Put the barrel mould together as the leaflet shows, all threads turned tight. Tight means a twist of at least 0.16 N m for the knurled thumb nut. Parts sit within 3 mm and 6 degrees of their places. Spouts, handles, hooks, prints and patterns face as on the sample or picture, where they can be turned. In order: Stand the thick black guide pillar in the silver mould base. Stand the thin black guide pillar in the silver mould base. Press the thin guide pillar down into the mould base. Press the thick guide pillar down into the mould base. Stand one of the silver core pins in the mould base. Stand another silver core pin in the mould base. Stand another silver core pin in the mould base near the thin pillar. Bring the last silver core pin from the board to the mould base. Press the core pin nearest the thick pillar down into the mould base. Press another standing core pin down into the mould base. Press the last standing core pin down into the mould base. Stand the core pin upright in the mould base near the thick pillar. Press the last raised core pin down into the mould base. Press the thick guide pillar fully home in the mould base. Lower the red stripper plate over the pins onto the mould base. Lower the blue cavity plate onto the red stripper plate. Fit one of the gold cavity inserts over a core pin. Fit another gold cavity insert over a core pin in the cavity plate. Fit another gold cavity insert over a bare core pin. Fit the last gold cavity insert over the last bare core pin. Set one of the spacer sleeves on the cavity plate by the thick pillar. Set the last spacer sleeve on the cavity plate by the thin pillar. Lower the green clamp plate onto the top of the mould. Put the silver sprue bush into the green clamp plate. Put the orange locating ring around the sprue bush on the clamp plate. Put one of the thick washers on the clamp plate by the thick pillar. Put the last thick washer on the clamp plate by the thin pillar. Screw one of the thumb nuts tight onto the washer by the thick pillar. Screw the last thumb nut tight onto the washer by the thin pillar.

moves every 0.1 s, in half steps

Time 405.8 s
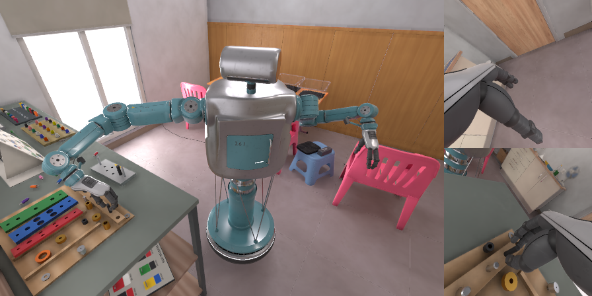C534 R393654388506600499597494478024t515528624i524567625m506566625e393596454 L664656457500600500497500600096t515512623i521394624m504394625e618635524

hold
Rt500503500i500496500m500495500
Rt500503500i500496500m500495500
Rm500495500
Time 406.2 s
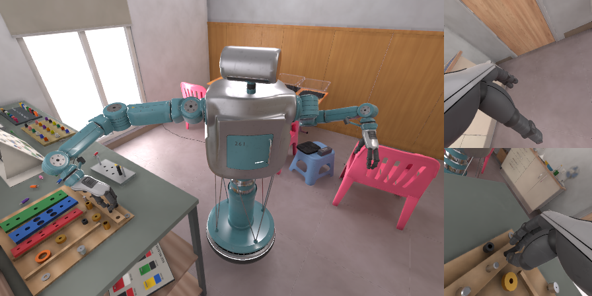C534 R393654388506600499597494478014t515532624i524562625m506560625e393596454 L664656457500600500497500600096t515512623i521394624m504394625e618635524

Rt500503500i500496500m500495500
Rt500503500i500496500m500495500
Rt500503500i500496500m500495500
Rt500499500i500496500m500500499
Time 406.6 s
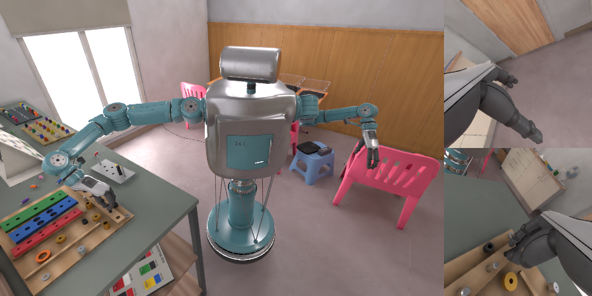C534 R393654388506600499597494478006t515535624i524556625m507555626e393596454 L664656457500600500497500600096t515512623i521394624m504394625e618635524

Ri500496500m500501499
Ri500496500
Rt500502500i499500500m500498500
Rt500507499i499499499m500496499
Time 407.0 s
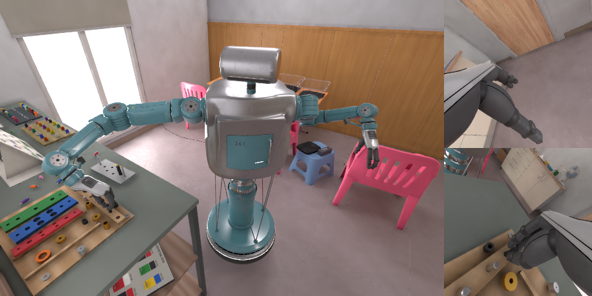C534 R393654388506600499597494478006t515533624i524553625m507555625e393596454 L664656457500600500497500600096t515512623i521394624m504394625e618635524

hold
Rt501507498i499498499
Rt501507498i499497499m499496498
Rt501508498i499496499m499495498
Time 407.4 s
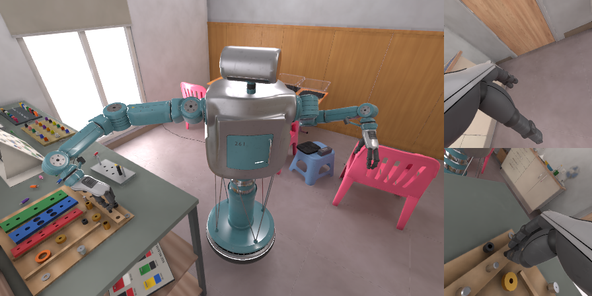C534 R393654388506600499597494478003t516536624i523554625m507554625e393596454 L664656457500600500497500600096t515512623i521394624m504394625e618635524

Rt500508497i499496498
Rt500509497i499495498m500494498
Ri499495498
R500496500
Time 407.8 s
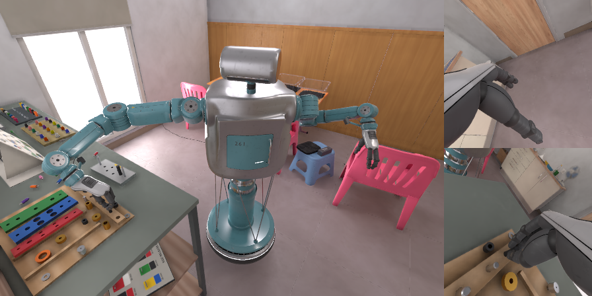C534 R393654388506600499597494478002t516536624i523553625m507554625e393596454 L664656457500600500497500600096t515512623i521394624m504394625e618635524

R500490500m499494497
R500476500500502500500t500510497
R500462503500504500500
R495446512500510500500
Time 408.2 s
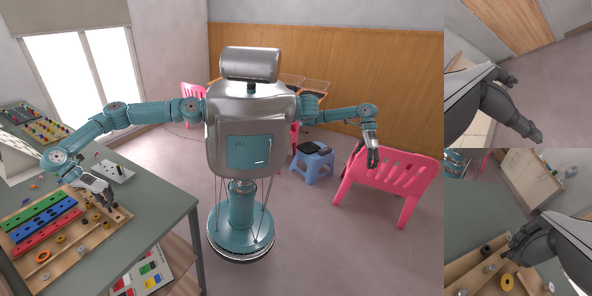C534 R393649389506600499597494477002t516536624i524553625m506553625e393595455 L664656457500600500497500600096t515512623i521394624m504394625e618635524

R485434528500520500500m500494497
R471440553500528500500t499511497
R459460576499532498500
R452480587500534497500
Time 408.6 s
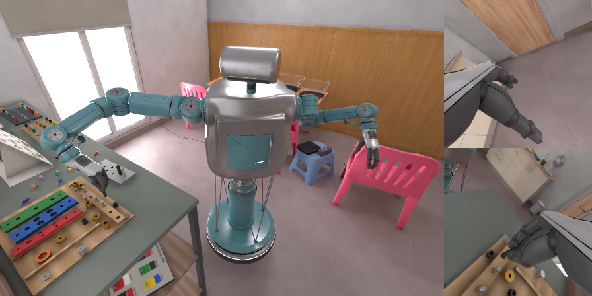C534 R388638399505600497591494459002t515536624i524553625m506553625e394582468 L664656457500600500497500600096t515512623i521394624m504394625e618635524

R451492591499536498500t500512496m499493497e519460583
R452498589500536500500i499495498m499493496e518488581
R452500587500536500500e518506578
R452500587502536499500e519522576
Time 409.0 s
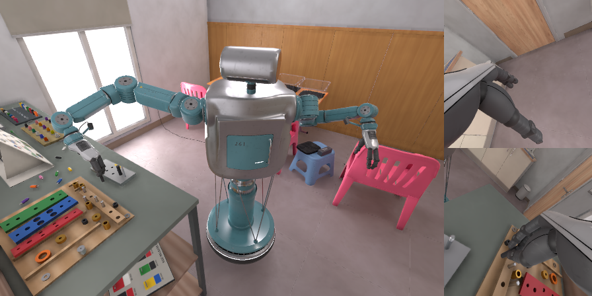C534 R377637418505600495577493437002t515537624i524553625m506553625e398578485 L664656457500600500497500600096t515512623i521394624m504394625e618635524

R452500587502534499500e522522570
R452500587500534500500e524520563
R452500587500536500500e527518558
R454504588500536500500
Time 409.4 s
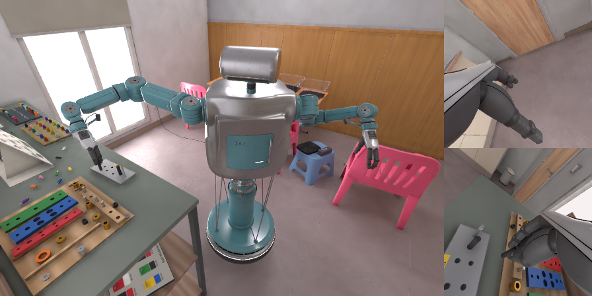C534 R367637436504600494558492419001t515537624i524553625m506553625e403583499 L664656457500600500497500600096t515512623i521394624m504394625e618635524

R452510589500536500500e523518543
R454524582501532502500e521528537
R464544566501528502500
R476552543502522499500
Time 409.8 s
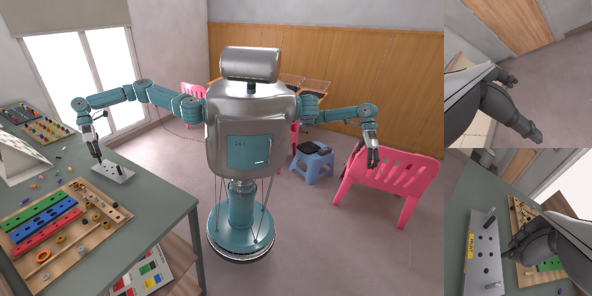C534 R358642453503600493537492407001t515537624i524553625m506553625e407588507 L664656457500600500497500600096t515512623i521394624m504394625e618635524

R488548520500516500500t499512496
R497532505
R498514501
hold
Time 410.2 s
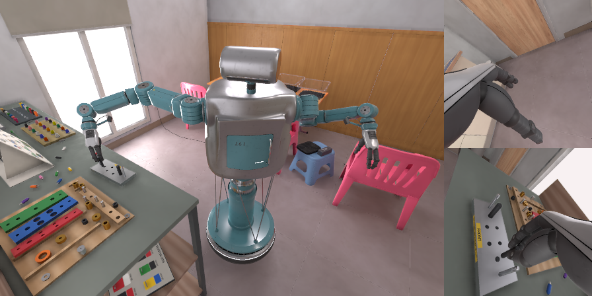C534 R356650456502600493530492405001t515537624i524553625m506553625e408592509 L664656457500600500497500600096t515512623i521394624m504394625e618635524

hold
hold
R503500503501502502500
R505502506503502503500
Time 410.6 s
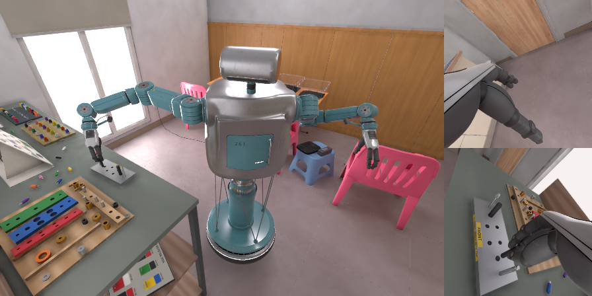C534 R356650456501600493529493405001t515537624i524553625m506553625e408591509 L664656457500600500497500600096t515512623i521394624m504394625e618635524

R506504511503502503500
R505504509503500503500
R502508506
R501510502
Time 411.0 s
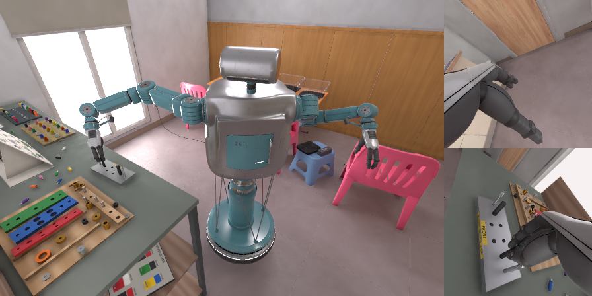C534 R357651458500600495529495405001t515537624i524553625m506553625e409591511 L664656457500600500497500600096t515512623i521394624m504394625e618635524

R500514500
R500514500
R500510500
hold
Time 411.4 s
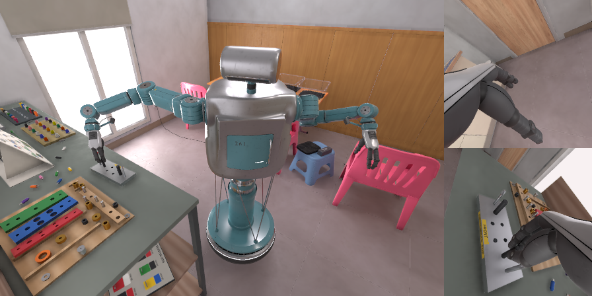C534 R357653458500600494529495405001t515537624i524553625m506553625e409592511 L664656457500600500497500600096t515512623i521394624m504394625e618635524

hold
R500502500t499506498i500498499m500496498
R500498500t501500500i500500501m500499500
R500498500t500499500i500501500m500501500
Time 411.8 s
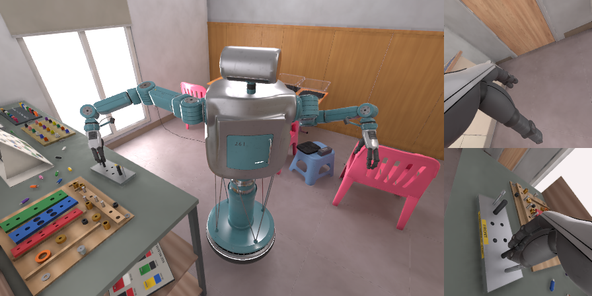C534 R357652458500600495529495405003t515536624i524554625m506554625e409592511 L664656457500600500497500600096t515512623i521394624m504394625e618635524

Rt500498500i500502500m500502500
R501498502i500502499m500502499
R498494501t500498500i500503500m500503500
R500478500t500496500i500506500m500507500
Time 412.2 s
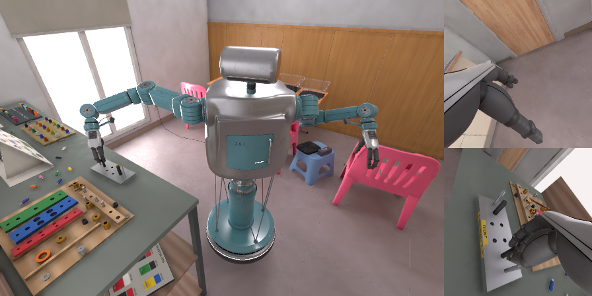C534 R357652458500600495529495405007t515534624i524556625m506556625e409592511 L664656457500600500497500600096t515512623i521394624m504394625e618635524

R500462500496500498500t500498500
R500448503485500494500m500504500
R498442504477500491500
R498454504475500489500i500501500
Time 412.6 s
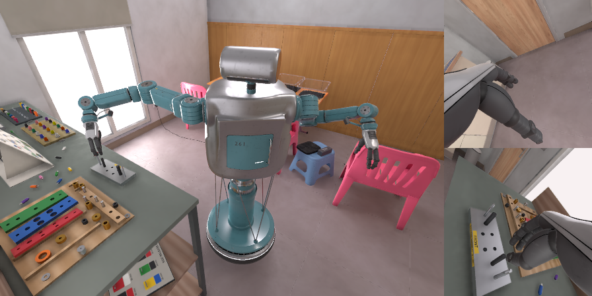C534 R357640458504598483529483406015t515532624i524561625m506562625e410591512 L664656457500600500497500600096t515512623i521394624m504394625e618635524

R497472503480500491500e499528498
R498486501e499524498
R500496500496500498500e500510500
hold
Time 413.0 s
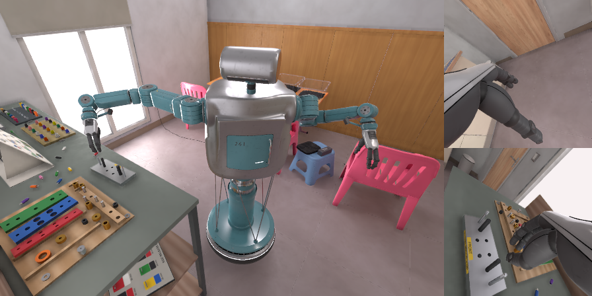C534 R357638458507597476528475407015t515532624i524561625m506562625e410595511 L664656457500600500497500600096t515512623i521394624m504394625e618635524

hold
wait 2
Rt504501500i500505501m500501501
Rt527513497i502522502m501513504
Rt546531485i503556492m501546504
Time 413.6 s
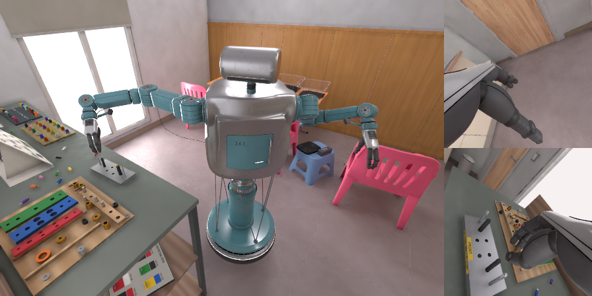C534 R357638458507597476528475407017t522534625i525567626m506565626e410595511 L664656457500600500497500600096t515512623i521394624m504394625e618635524

Rt546548469i503568479m499573490
Rt523556457i500555475m498570479
Rt498547462i499529481m497545478
Rt490527477i499511491m498519486
